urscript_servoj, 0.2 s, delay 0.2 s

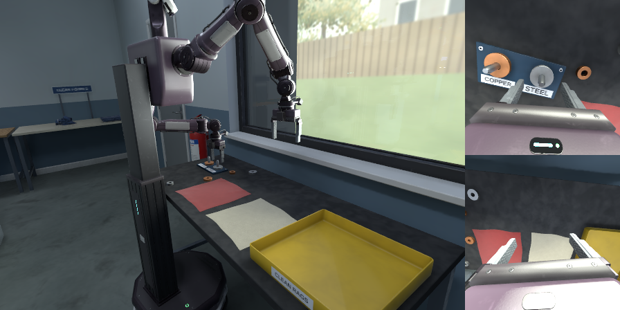R joints -8 121 -29 116 -44 13 115, 326 -480 277, 0 0 -100, 0 -100 0, 110. L joints -6 4 -33 95 -2 -88 35, 361 34 71, 0 0 -100, 0 -100 0, 76. Torso joints 912. Base. Camera -572 -1106 526, 65 70 -28, 72 -69 -5
servoj([-0.1417, 2.1121, -0.4975, 2.0172, -0.7717, 0.2344, 2.0136]) # right
rq_move(0) # right
servoj([-0.0971, 0.0682, -0.5775, 1.6578, -0.0278, -1.5328, 0.6109]) # left
rq_move(78) # left
set_torso([0.912])
set_base([0.000, 0.000, 0.0000])

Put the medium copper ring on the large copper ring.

servoj([-0.1427, 2.1119, -0.4959, 2.0165, -0.7723, 0.2347, 2.0136]) # right
servoj([-0.1238, 0.1003, -0.6631, 1.7901, 0.0916, -1.6277, 0.7893]) # left
set_base([0.000, 0.000, 0.0001])
